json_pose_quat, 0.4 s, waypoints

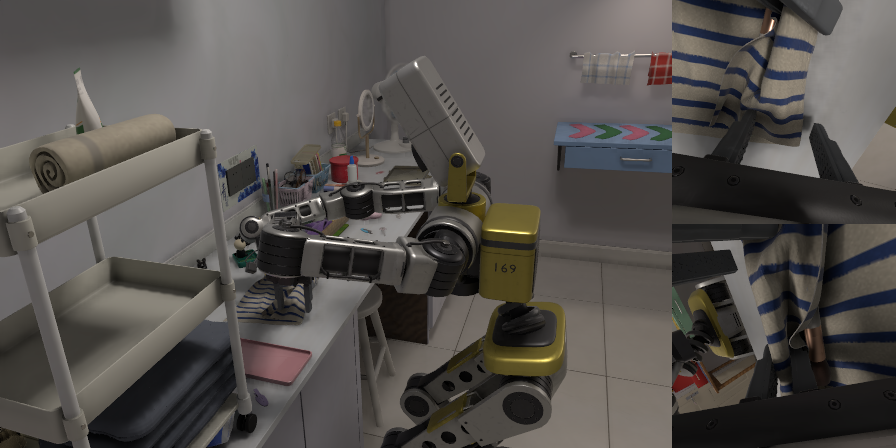R 424 20 786, -73 6 -68, 68 -5 -73, 14. L 413 121 792, 0 -1 -100, -100 -8 0, 60. Base. Camera -159 1219 1492, 35 -86 -37, -93 -36 -6
{"right": {"position": [0.424, 0.020, 0.786], "rotation": [0.293, -0.672, -0.624, 0.269], "gripper": 0.014}, "left": {"position": [0.413, 0.121, 0.792], "rotation": [0.003, 0.735, -0.678, 0.000], "gripper": 0.060}, "base": [0.000, 0.000, 0.000]}

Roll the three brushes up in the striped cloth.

{"right": {"gripper": 0.008}, "left": {"position": [0.412, 0.120, 0.782]}}
